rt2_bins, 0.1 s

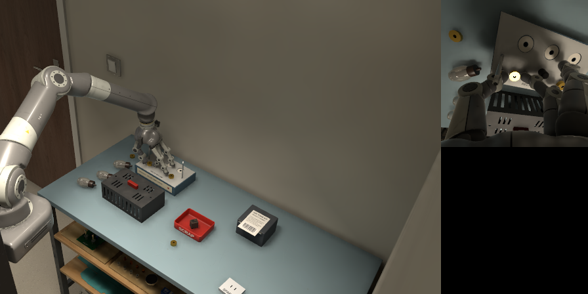R 719 -115 77, 0 -7 -100, -2 -100 7, 24, tips 0 -25 175, 30 95 176, 0 22 177, -30 95 176. Base. Camera -629 -861 1272, 77 25 -58, 37 -93 9

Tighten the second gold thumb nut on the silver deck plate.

0 128 128 128 128 128 170 209 128 128 128 128 128 128 128 128 128 128 128 128 128 128 128
